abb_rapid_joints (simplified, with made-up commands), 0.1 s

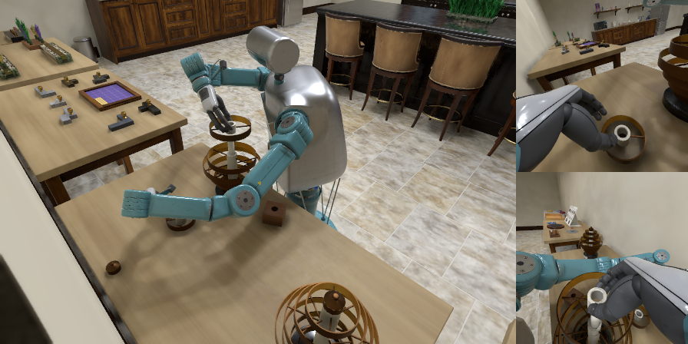R joints 115 -10 -63 77 114 -72 23, 341 210 1063, -57 10 -82, 17 98 0, 28, tips 15 24 124, 21 68 125, 4 67 125. L joints 74 47 -24 59 97 -107 -37, 553 360 847, -41 -29 -86, -57 82 0, 40, tips 15 -19 124, 21 -74 125, 4 -74 125. Torso joints 141. Base. Camera 334 1095 1542, -8 -79 -61, -100 10 1
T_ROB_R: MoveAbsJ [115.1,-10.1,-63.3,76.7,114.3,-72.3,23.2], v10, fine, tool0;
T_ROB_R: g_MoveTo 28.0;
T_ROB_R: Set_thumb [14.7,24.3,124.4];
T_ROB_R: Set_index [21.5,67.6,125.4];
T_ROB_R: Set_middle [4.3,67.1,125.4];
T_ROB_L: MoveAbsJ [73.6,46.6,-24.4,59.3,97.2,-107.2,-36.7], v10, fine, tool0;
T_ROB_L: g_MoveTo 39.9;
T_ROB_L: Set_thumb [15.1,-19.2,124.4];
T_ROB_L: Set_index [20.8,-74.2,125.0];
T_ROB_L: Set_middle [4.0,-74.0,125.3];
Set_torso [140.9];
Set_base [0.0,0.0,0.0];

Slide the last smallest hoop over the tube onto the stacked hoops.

T_ROB_R: MoveAbsJ [114.9,-8.1,-67.9,79.2,116.4,-67.9,21.9], v200, fine, tool0;
T_ROB_R: g_MoveTo 13.5;
T_ROB_R: Set_thumb [16.4,42.2,119.5];
T_ROB_R: Set_index [20.9,56.1,122.4];
T_ROB_R: Set_middle [4.4,60.4,123.3];
T_ROB_L: MoveAbsJ [73.4,46.5,-24.5,59.2,97.1,-107.1,-36.9], v20, fine, tool0;
T_ROB_L: g_MoveTo 39.7;
T_ROB_L: Set_thumb [15.2,-19.0,124.4];
T_ROB_L: Set_index [20.7,-74.3,125.0];
T_ROB_L: Set_middle [4.0,-73.7,125.3];
Set_torso [141.9];
Set_base [0.0,0.1,0.0];
